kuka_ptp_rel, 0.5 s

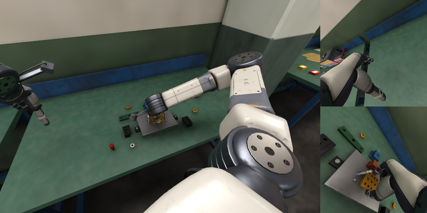R joints 97 73 -122 127 36 -79 86, 452 -388 60, -10 -24 -97, 91 -41 1, 33, tips 15 13 124, 15 77 125, 6 45 63, -10 43 56, -22 42 51. L joints 83 14 -66 87 47 -97 62, 625 -2 253, 0 0 -100, -100 0 0, 96, tips 15 12 123, 21 -106 124, 4 -106 125, -13 -107 122, -28 -104 102. Torso joints 714. Base. Head -46 43. Camera 108 -60 581, 51 -53 -68, -72 -69 0

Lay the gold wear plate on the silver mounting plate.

R: PTP_REL {A1 -0.50, A2 0.15, A3 -0.17, A4 -0.36, A5 -0.76, A6 1.18, A7 -0.69}
R: GRIP(17.3)
L: PTP_REL {A1 0.00, A2 -0.01, A3 0.00, A4 -0.06, A5 0.00, A6 0.03, A7 -0.03}
